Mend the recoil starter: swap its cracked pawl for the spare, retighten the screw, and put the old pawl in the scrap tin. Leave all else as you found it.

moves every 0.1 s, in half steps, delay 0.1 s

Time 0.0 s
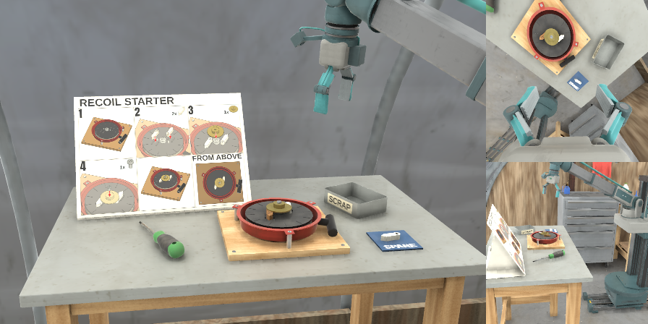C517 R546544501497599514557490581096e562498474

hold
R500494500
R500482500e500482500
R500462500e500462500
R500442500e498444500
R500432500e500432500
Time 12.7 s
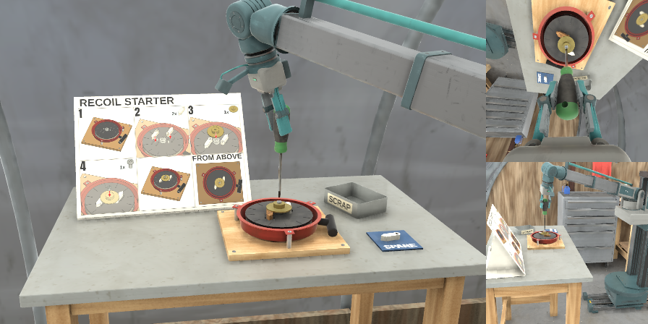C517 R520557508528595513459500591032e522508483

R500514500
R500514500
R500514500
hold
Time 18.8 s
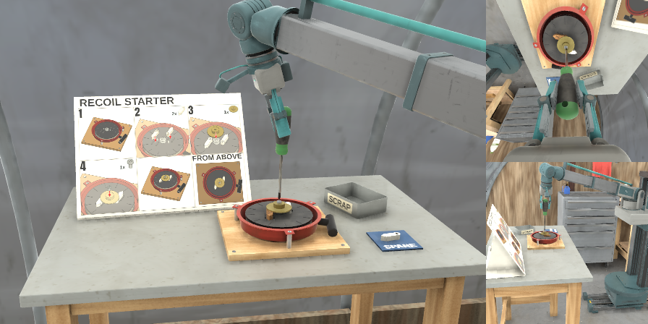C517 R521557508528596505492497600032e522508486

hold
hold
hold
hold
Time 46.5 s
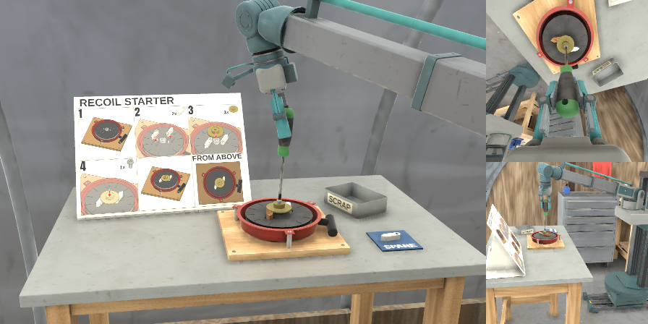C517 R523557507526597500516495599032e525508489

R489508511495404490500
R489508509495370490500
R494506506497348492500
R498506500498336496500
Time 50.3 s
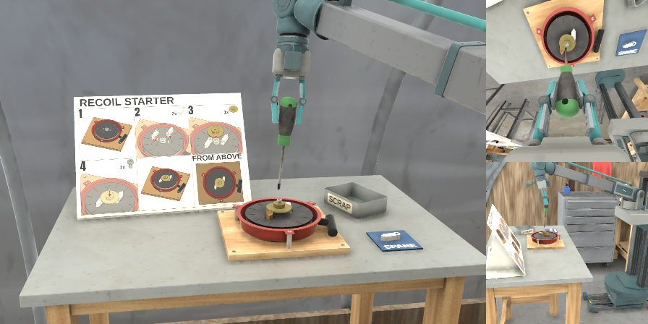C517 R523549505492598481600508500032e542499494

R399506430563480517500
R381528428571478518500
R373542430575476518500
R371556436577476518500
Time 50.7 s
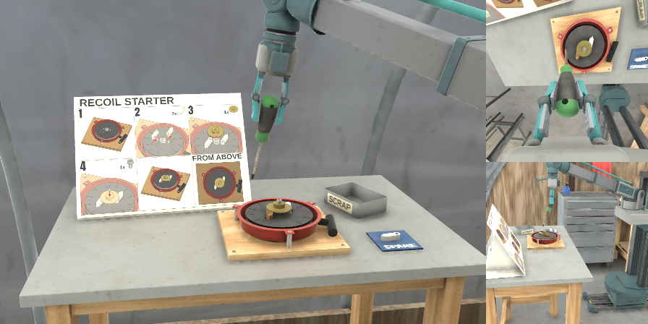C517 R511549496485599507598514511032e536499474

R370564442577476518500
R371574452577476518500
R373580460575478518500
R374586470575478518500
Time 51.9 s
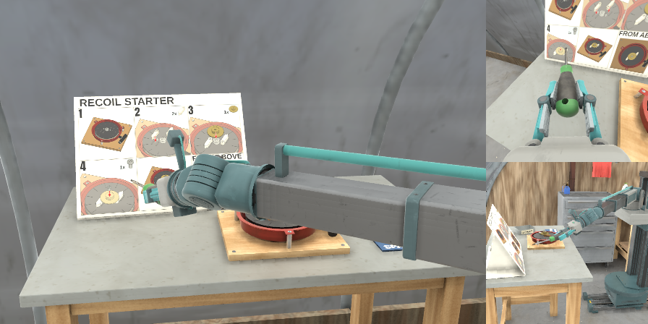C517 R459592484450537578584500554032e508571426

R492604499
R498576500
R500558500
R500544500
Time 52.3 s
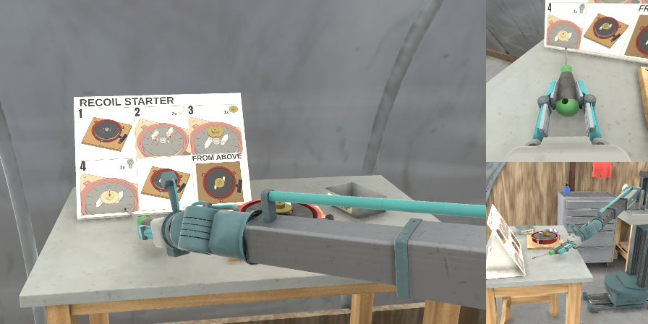C517 R457608484449536579584499554032e507584426

R500538500500500500520
R500528500
hold
hold
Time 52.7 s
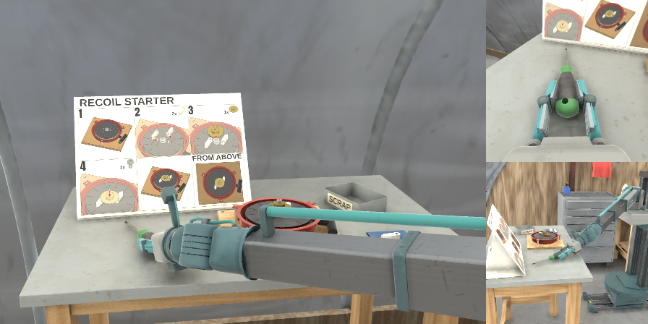C517 R457613484449536579584499554035e507588427

hold
hold
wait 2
R500478500
R500452500
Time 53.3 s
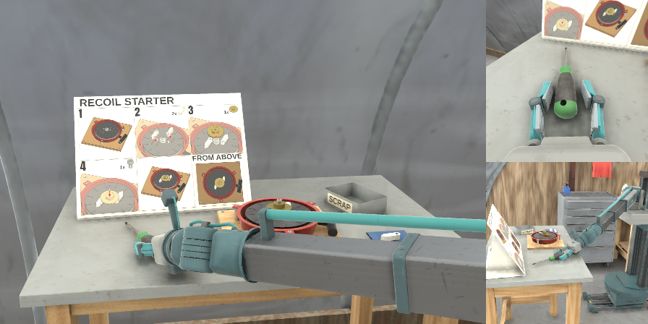C517 R457614484449536579584499554052e507589427

R500414500
R504388500
R521376508498502500500
R545378516496506500500
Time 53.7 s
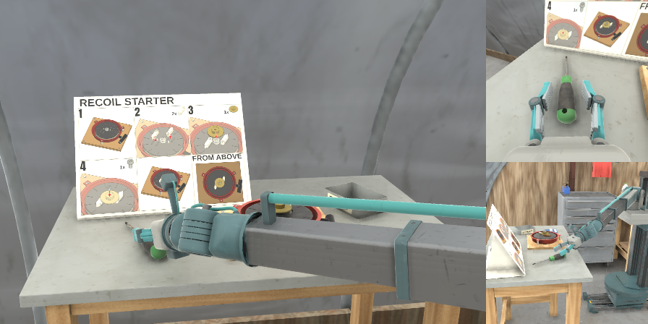C517 R457601484449536579584499554052e508576427

R574406526492516499500
R597438536486528497500
R619468544482536497500
R633486549480540494494
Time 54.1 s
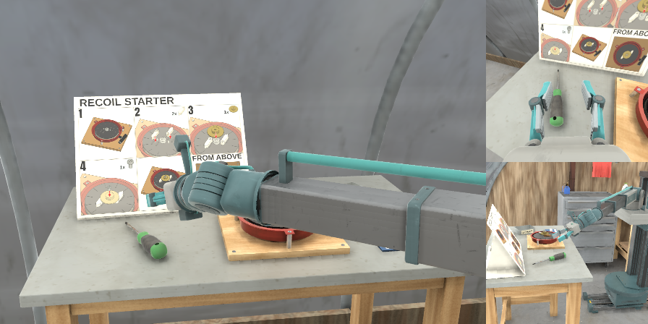C517 R468587488457540581588501547052e515562429

R642494551480540494500
R646498552480540494500
R646500552480540494500
R648498552480540494500
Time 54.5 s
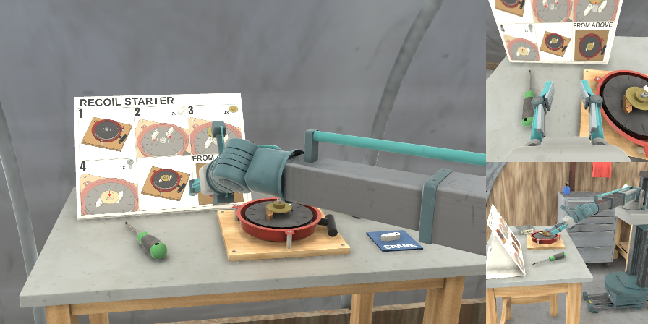C517 R487586495473548583595502530046e522558433

R646498552480540494500
R644502552480540494496
R625516546482534495500
R599534536486528495500
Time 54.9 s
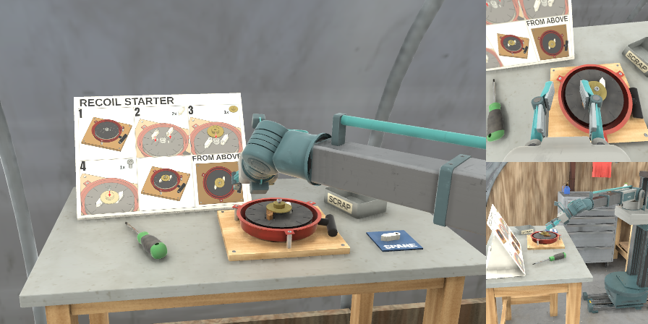C517 R509586503491557582600502510046e533553441

R564546523
R533552513494510498500
R514548505
R504542502
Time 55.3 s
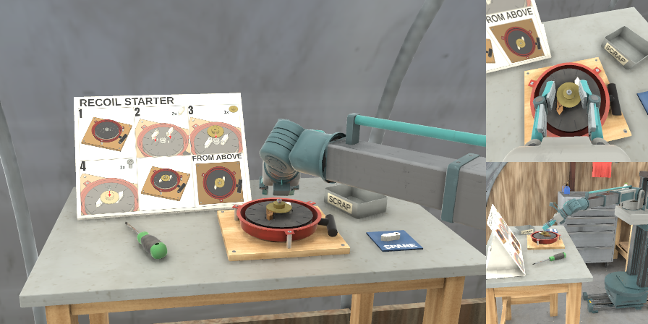C517 R521592507502562578600500498042e539556446

R502528500
hold
hold
R500502500500500500460
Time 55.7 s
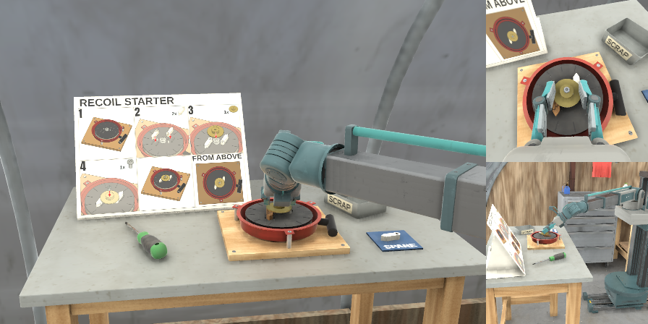C517 R522597508503563578600500497042e539560447

R500500500500500500460
R500500500500500500460
hold
R500500500500500500466
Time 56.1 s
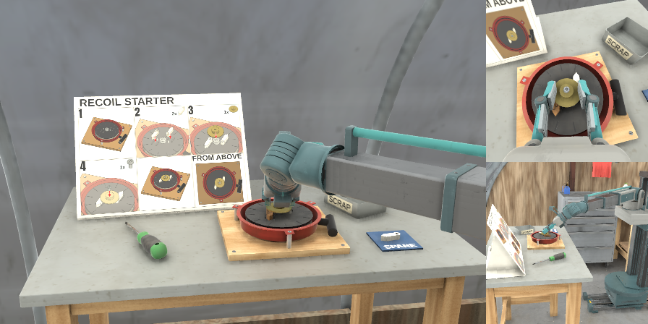C517 R522597508503563578600500497028e539560447

hold
hold
hold
hold
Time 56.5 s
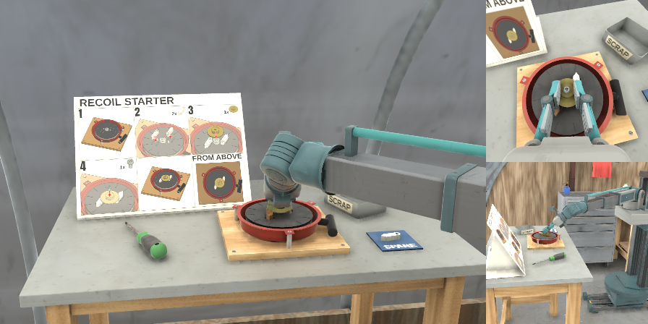C517 R522597508503563578600500497023e539560447

hold
R500490500
R498476500
R492458493
R483446483
R455454458
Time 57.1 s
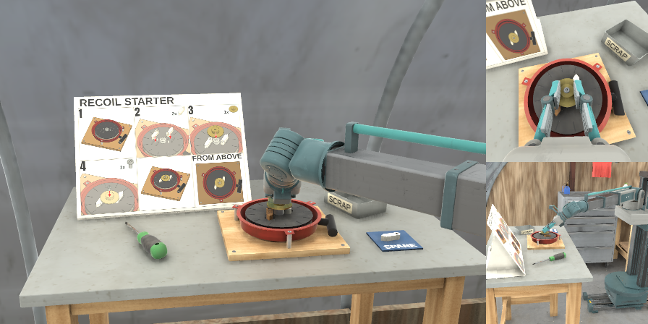C517 R522593507502563578600500497023e538556446

R427470432
R403488410
R392498399
R388502395
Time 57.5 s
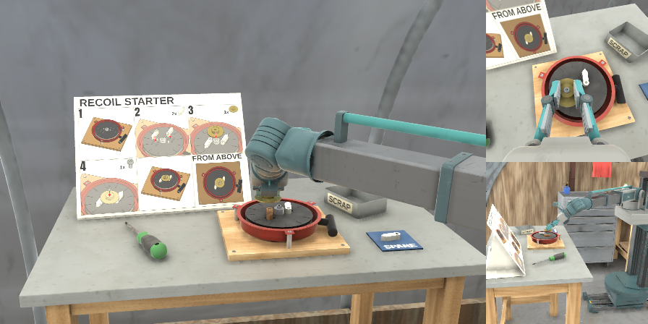C517 R511589498502563578600500497023e527553436

R388504393
R388508393
R392518397
R410548415
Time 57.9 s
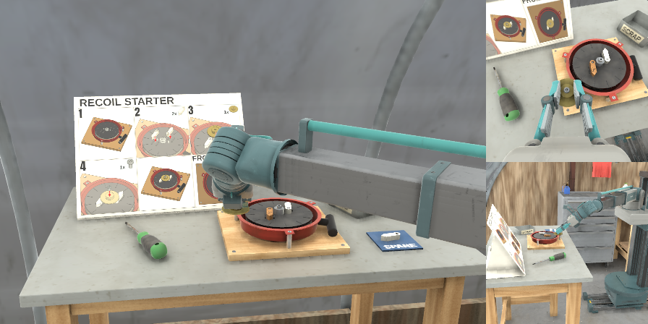C517 R494589481503563578600500497023e512554422

R433582435
R459598461
R477594480
R493572491
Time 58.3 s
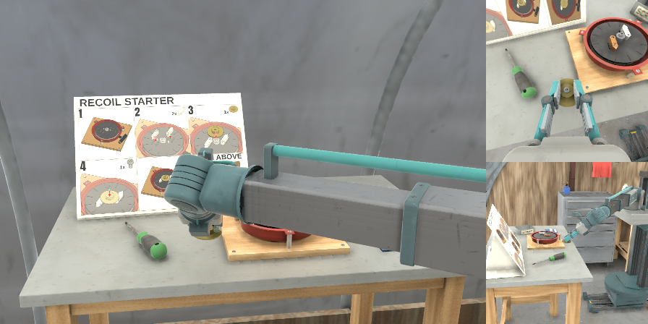C517 R484599472503563578600500497023e505562416

R498550498
R500536498
R500528500
R500526500
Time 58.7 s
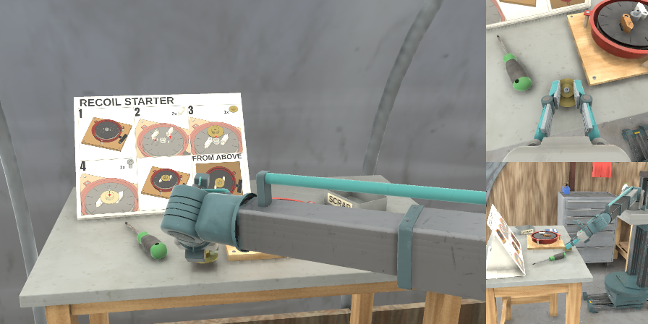C517 R483608471503563578600500497023e504571415

R500524500502500500515
R500518500
hold
R500504500500500500500
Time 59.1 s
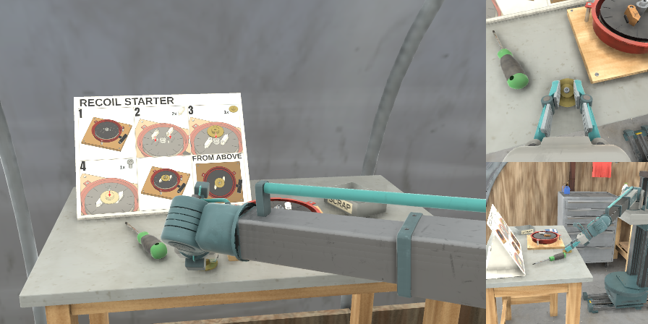C517 R483612471503562578600500497025e504574415

hold
hold
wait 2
R500480500
R500456500
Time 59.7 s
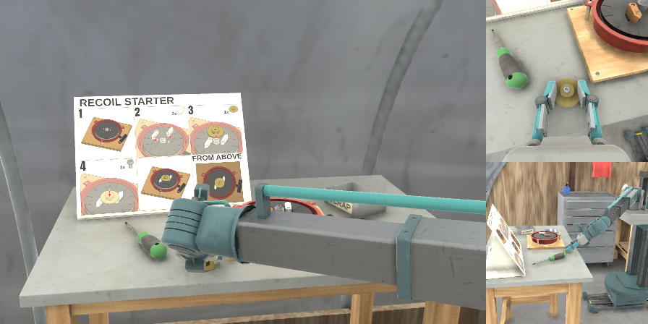C517 R483613471503562578600500497038e504575415

R500422500
R504396502
R519386518
R541390537500500500495
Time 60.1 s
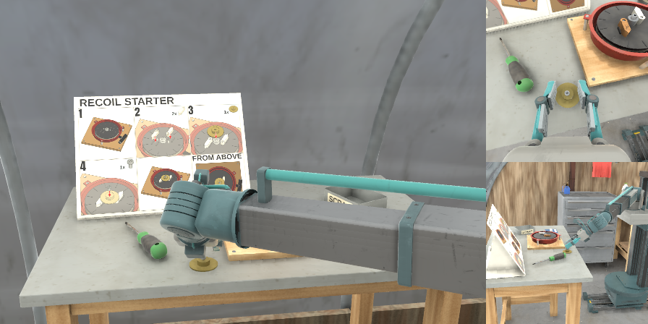C517 R483604471502562578600500497038e504567415

R567420562
R588452579
R599478590
R607492595
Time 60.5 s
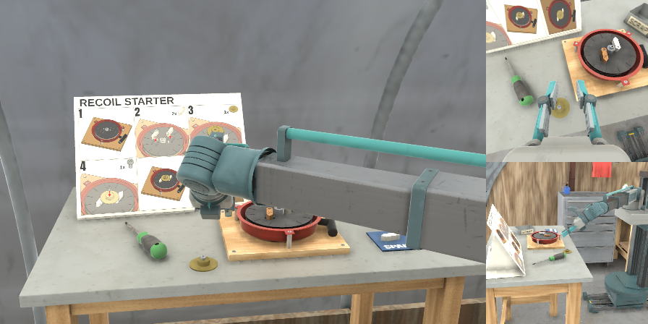C517 R493589480502563578600500497033e515554424

R609498597
R605504595500500500493
R590522581
R571540564
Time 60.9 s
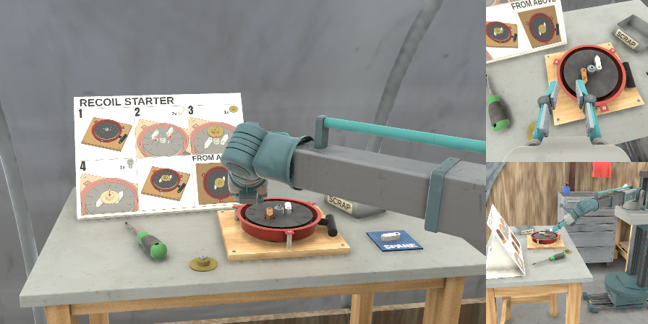C517 R507589493502563578600500497028e526553434

R545550540
R525550520
R509544507
R502538502
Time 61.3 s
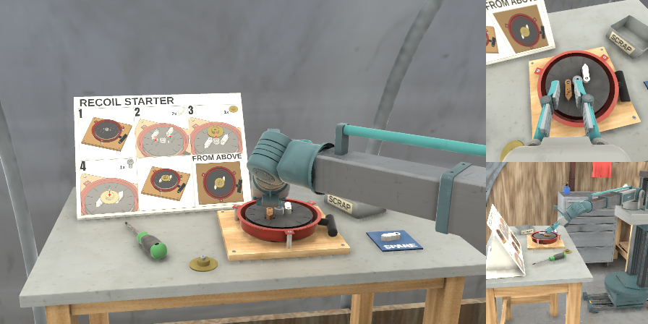C517 R516595501502563578600500497026e534559441

R500526500
hold
hold
R500502500500500500474
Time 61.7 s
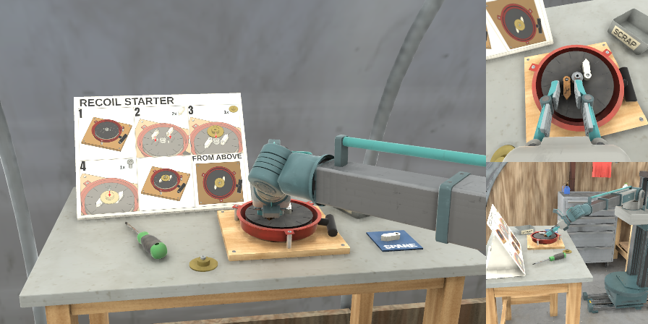C517 R517600501502562578600500497026e534563441

hold
R500500500
hold
hold
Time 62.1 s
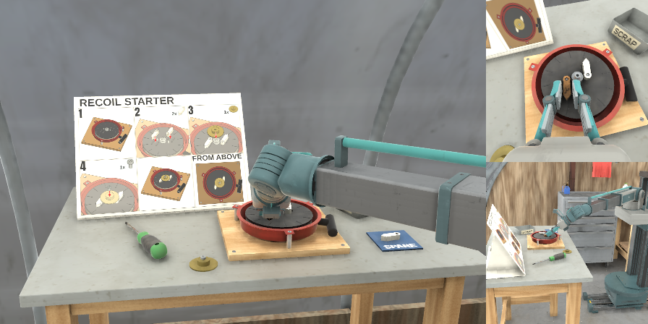C517 R517600501502562578600500497012e534563441

hold
hold
hold
hold
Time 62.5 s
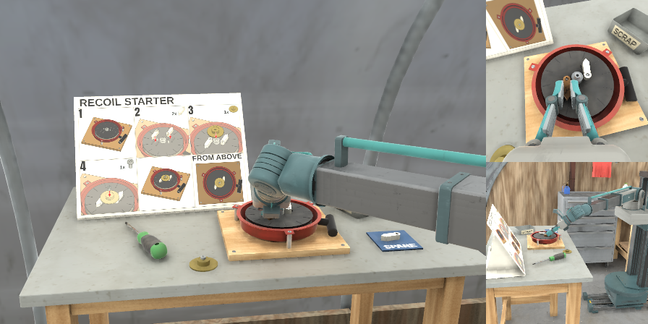C517 R517600501502562578600500497011e534563441

hold
R500488500
R502474500
R506454504
R517440513
R545448538498500500500
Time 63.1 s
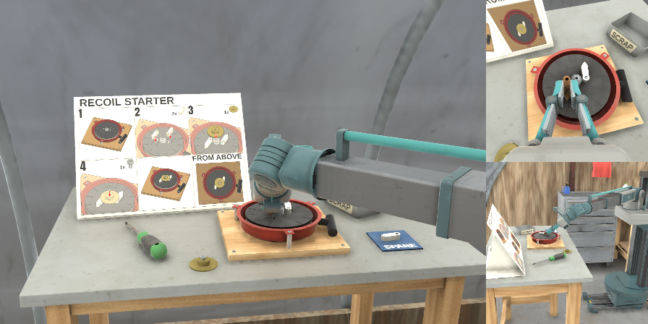C517 R517595502502562578600500497011e535558441

R575464564494500500500
R602482586492500499500
R613494595492500501500
R617498597494500502500
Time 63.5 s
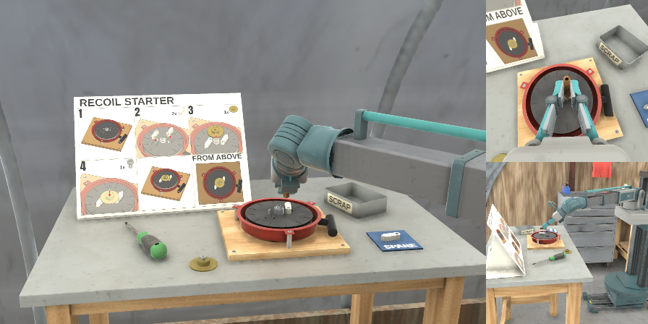C517 R530590513502565576600500497011e546553452

R619498600494500502500
R619498600494500500500
R619498600492500499500
R619500600492500499500
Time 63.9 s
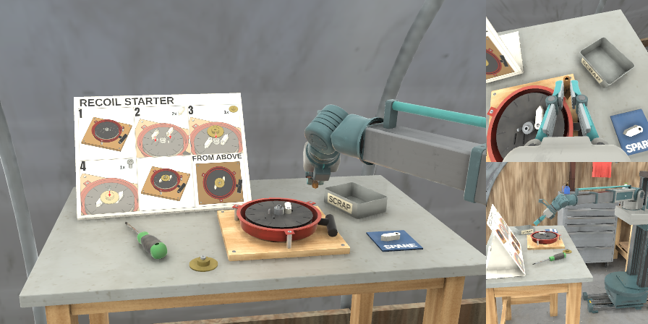C517 R545590526502567574600500497011e558552462

R619500600492500499500
R617506597492500499500
R611512591
R585528569496500500500
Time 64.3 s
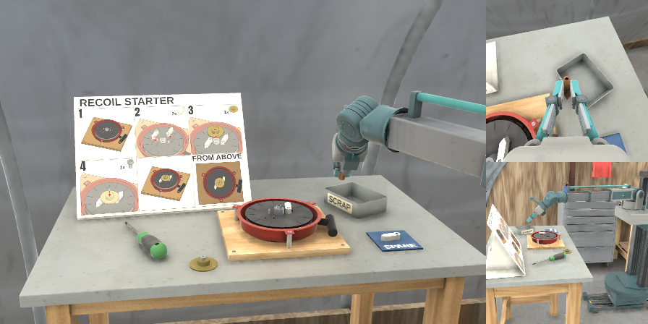C517 R565591543502571570600500497011e577551481

R557540545
R526536522
hold
hold
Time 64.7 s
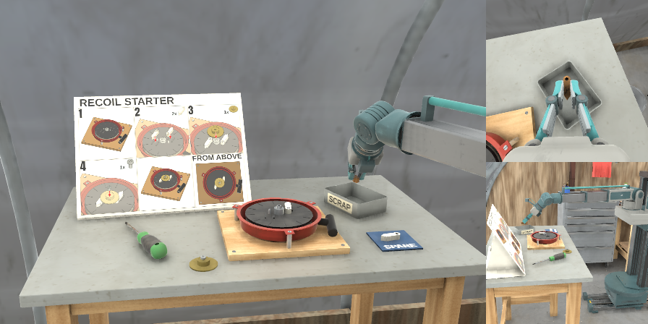C517 R572596548502572570600500497011e583555487

hold
R500502500
hold
R500504502
R502520506
R501540512
